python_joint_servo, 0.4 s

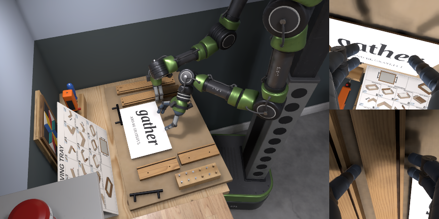R joints -31 14 73 -39 -95 -78, 505 -45 890, 0 0 -100, -33 94 0, 70, tips 0 -44 146, 12 43 147, -12 43 147. L joints -27 -13 105 -43 -97 -31, 452 164 935, 58 6 -81, -34 92 -17, 73, tips 0 46 145, 12 -44 146, -12 -45 147. Torso joints 784. Base. Camera 384 947 1951, 5 -64 -77, -100 -5 -3
right.servo_j([-0.545, 0.242, 1.271, -0.684, -1.654, -1.370])
right.gripper.move(0.070)
right.move_thumb(0.000, -0.044, 0.146)
right.move_index(0.012, 0.043, 0.147)
right.move_middle(-0.012, 0.043, 0.147)
left.servo_j([-0.474, -0.222, 1.837, -0.744, -1.695, -0.542])
left.gripper.move(0.073)
left.move_thumb(0.000, 0.046, 0.145)
left.move_index(0.012, -0.044, 0.146)
left.move_middle(-0.012, -0.045, 0.147)
torso.move(0.784)
base.move(0.000, 0.000, 0.000)

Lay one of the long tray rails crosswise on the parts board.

right.servo_j([-0.546, 0.243, 1.262, -0.683, -1.646, -1.363])
right.gripper.move(0.067)
right.move_thumb(0.000, -0.041, 0.146)
right.move_index(0.012, 0.040, 0.147)
right.move_middle(-0.012, 0.039, 0.147)
left.move_index(0.012, -0.045, 0.147)
left.move_middle(-0.012, -0.044, 0.147)
